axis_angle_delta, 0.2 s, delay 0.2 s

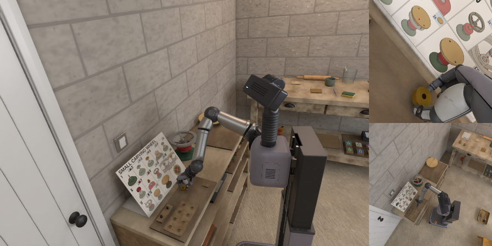R 496 -54 27, 0 0 -100, 96 -26 0, 15, tips 13 19 104, 13 57 105, 5 37 57, -8 34 51. Base. Camera 179 890 976, 24 -85 -47, -97 -21 -11

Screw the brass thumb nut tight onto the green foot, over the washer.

position: 0.3 -1.8 5.3; rotation: -0.09 -0.90 0.43 0.2; gripper: 0.1; thumb: 0.0 0.8 -0.2; index: 0.1 -0.8 -0.2; middle: 0.0 0.1 -0.3; ring: 0.0 0.1 -0.3
base: 0.0 0.0 0.0
